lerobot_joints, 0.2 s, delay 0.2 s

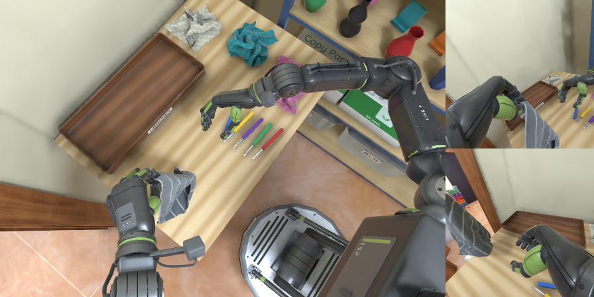R joints 65 52 -62 105 82 -43 52, 532 -95 174, -7 72 -70, 99 15 6, 35, tips 14 22 124, 21 72 125, 4 72 125, -13 73 122, -27 74 109. L joints 83 47 -51 106 77 -63 39, 532 101 340, 18 -47 -86, -86 35 -37, 0, tips 15 -43 123, 20 -55 125, 5 -49 124, -13 -47 122, -28 -50 109. Torso joints 382. Base. Camera 375 97 933, 14 -21 -97, -81 -59 1
{"right_j1.pos": 65.3, "right_j2.pos": 52.2, "right_j3.pos": -61.9, "right_j4.pos": 104.6, "right_j5.pos": 81.8, "right_j6.pos": -42.8, "right_j7.pos": 52.0, "right_grip.pos": 37, "right_thumb_x.pos": 14.5, "right_thumb_y.pos": 21.9, "right_thumb_z.pos": 124.5, "right_index_x.pos": 21.1, "right_index_y.pos": 71.9, "right_index_z.pos": 125.2, "right_middle_x.pos": 3.7, "right_middle_y.pos": 72.0, "right_middle_z.pos": 125.1, "right_ring_x.pos": -12.6, "right_ring_y.pos": 72.7, "right_ring_z.pos": 121.6, "right_little_x.pos": -27.1, "right_little_y.pos": 74.5, "right_little_z.pos": 109.0, "left_j1.pos": 82.7, "left_j2.pos": 46.9, "left_j3.pos": -51.4, "left_j4.pos": 106.2, "left_j5.pos": 77.3, "left_j6.pos": -63.2, "left_j7.pos": 39.3, "left_grip.pos": 0, "left_thumb_x.pos": 15.4, "left_thumb_y.pos": -42.8, "left_thumb_z.pos": 123.4, "left_index_x.pos": 20.4, "left_index_y.pos": -55.1, "left_index_z.pos": 125.2, "left_middle_x.pos": 4.6, "left_middle_y.pos": -48.8, "left_middle_z.pos": 124.2, "left_ring_x.pos": -12.7, "left_ring_y.pos": -47.3, "left_ring_z.pos": 121.6, "left_little_x.pos": -27.6, "left_little_y.pos": -49.7, "left_little_z.pos": 109.2, "t1.pos": 381.7, "forward.pos": 0.0, "left.pos": 0.0, "turn_left.pos": 0.0}

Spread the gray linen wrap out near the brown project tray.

{"right_j1.pos": 66.1, "right_j2.pos": 52.0, "right_j3.pos": -62.2, "right_j4.pos": 107.3, "right_j5.pos": 78.0, "right_j6.pos": -42.7, "right_j7.pos": 50.6, "right_grip.pos": 37, "right_thumb_x.pos": 14.6, "right_thumb_y.pos": 21.6, "right_thumb_z.pos": 124.5, "right_index_x.pos": 21.1, "right_index_y.pos": 71.9, "right_index_z.pos": 125.2, "right_middle_x.pos": 3.7, "right_middle_y.pos": 72.1, "right_middle_z.pos": 125.1, "right_ring_x.pos": -12.6, "right_ring_y.pos": 72.6, "right_ring_z.pos": 121.6, "right_little_x.pos": -27.2, "right_little_y.pos": 74.6, "right_little_z.pos": 109.0, "left_j1.pos": 81.8, "left_j2.pos": 45.7, "left_j3.pos": -50.0, "left_j4.pos": 101.7, "left_j5.pos": 84.7, "left_j6.pos": -62.6, "left_j7.pos": 28.9, "left_grip.pos": 0, "left_thumb_x.pos": 16.4, "left_thumb_y.pos": -53.6, "left_thumb_z.pos": 119.8, "left_index_x.pos": 20.1, "left_index_y.pos": -48.4, "left_index_z.pos": 122.9, "left_middle_x.pos": 3.9, "left_middle_y.pos": -47.1, "left_middle_z.pos": 123.3, "left_ring_x.pos": -12.6, "left_ring_y.pos": -48.0, "left_ring_z.pos": 121.8, "left_little_x.pos": -27.5, "left_little_y.pos": -49.6, "left_little_z.pos": 109.2, "t1.pos": 381.7, "forward.pos": 0.0, "left.pos": -0.1, "turn_left.pos": 0.0}
